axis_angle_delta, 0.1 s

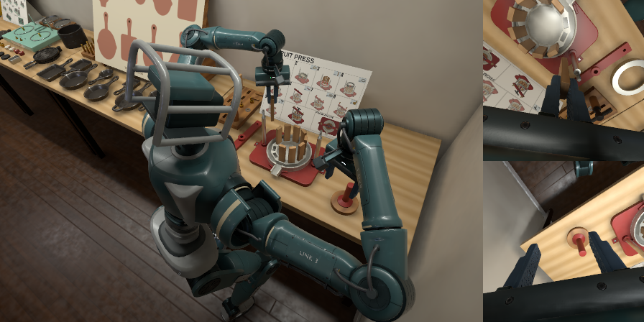R 287 -299 294, 1 1 -100, 0 100 1, 69. L 401 103 270, 1 0 -100, -78 62 0, 11. Base. Camera -122 -503 896, 33 55 -77, 80 -59 -8

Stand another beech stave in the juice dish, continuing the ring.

right position: 0.0 0.0 0.0
left position: -1.2 -2.6 -2.8; rotation: 0.00 0.00 -1.00 10.5; gripper: 0.0
base: 0.0 0.0 0.0
